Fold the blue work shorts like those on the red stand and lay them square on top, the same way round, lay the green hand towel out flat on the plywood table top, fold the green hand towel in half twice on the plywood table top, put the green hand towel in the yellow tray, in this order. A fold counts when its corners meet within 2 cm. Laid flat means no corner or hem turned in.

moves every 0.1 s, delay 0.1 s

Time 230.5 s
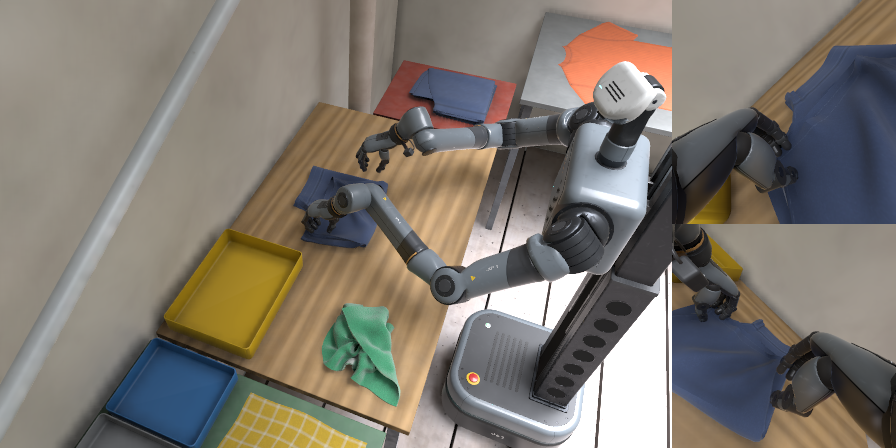C549 R528778552494600503403493524026t517526624i525568625m506568624r486568621e635763572 L490802512499600501586501449026t517475624i525432625m506432624r486432621e570766432

L498501496
L497501496
L497501496m500499500
L497500496
L497501496
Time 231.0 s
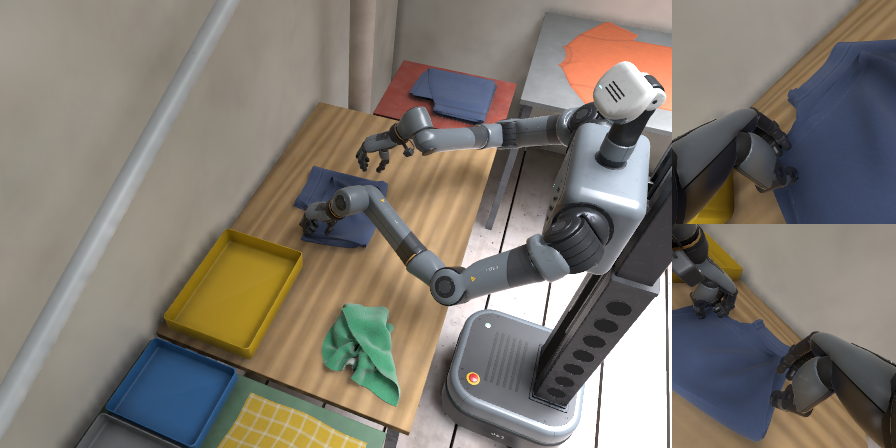C549 R528778552494600503403493524026t517526624i525568625m506568624r486568621e635763572 L489802511499600501586501449026t517475624i525432625m506432625r486432621e570766431

L497501496
L497500497
L498500497i500499500
L498500497
hold
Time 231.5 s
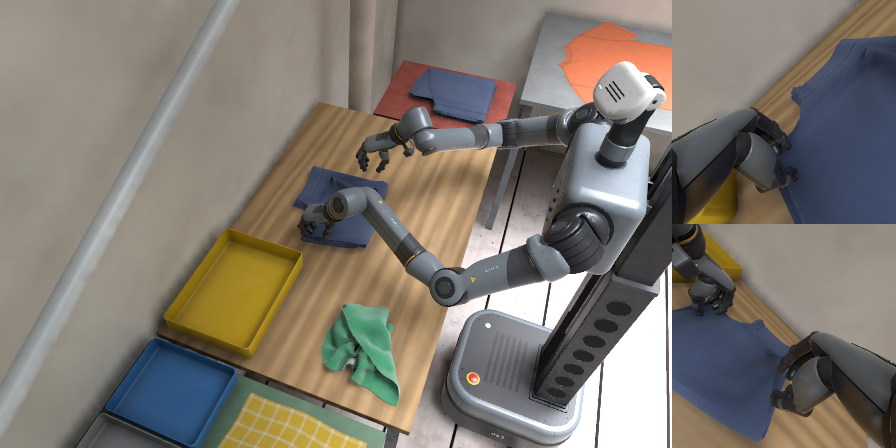C549 R528778552494600503403493524026t517526624i525568625m506568624r486568621e635763572 L487802509499600501586501449026t517475624i525432625m506432625r486432621e570765431

L498500498
hold
hold
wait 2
L499500499
L499500498
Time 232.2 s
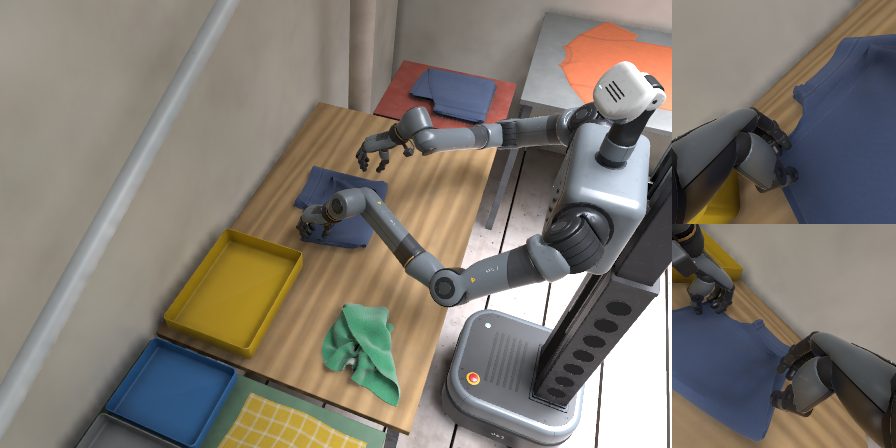C549 R528778552494600503403493524026t517526624i525568625m506568624r486568621e635763572 L487802508499600501586501449026t517475624i525432625m506432625r486432621e569765430

L498500497
L498501496
L497500496
L498500497
L498500497
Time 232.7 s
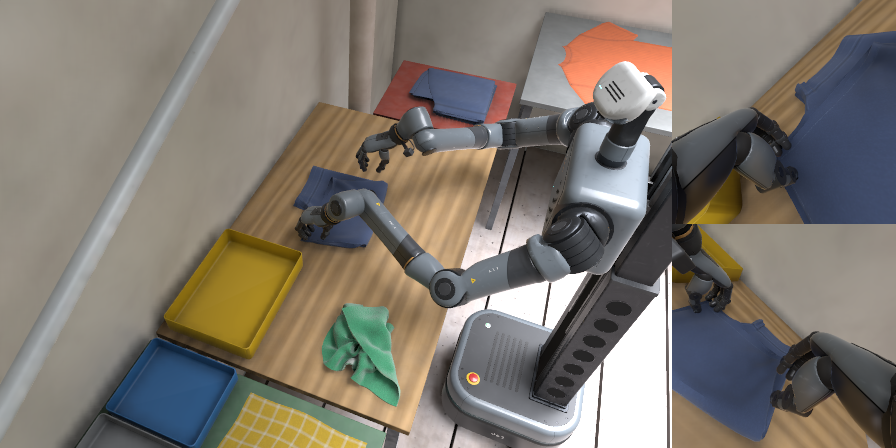C549 R528778552494600503403493524026t517526624i525568625m506568624r486568621e635763572 L486802506499600501586501449026t517475624i525432625m506432625r486432621e569765430

hold
L499500498
hold
hold
hold
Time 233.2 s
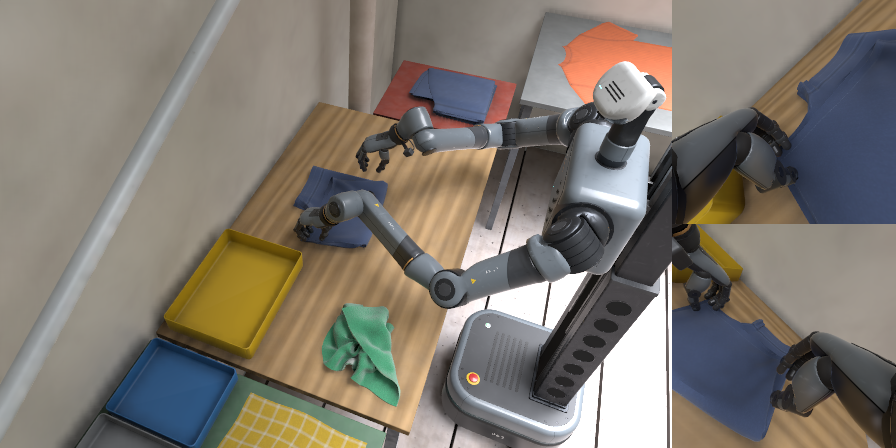C549 R528778552494600503403493524026t517526624i525568625m506568624r486568621e635763572 L485802505499600501586501449026t517475624i525432625m506432625r486432621e569765429

L500495500
L500490500
L501484500
L504480500
L510478499
L515479499501500501500
